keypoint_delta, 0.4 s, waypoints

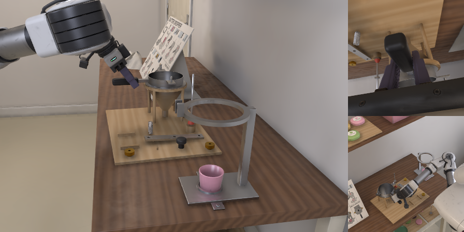R -116 299 992, 56 82 14, -25 0 97, 22. Camera 429, 1 38 93, 100 -2 0

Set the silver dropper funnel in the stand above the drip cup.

R500490500495500521505500479
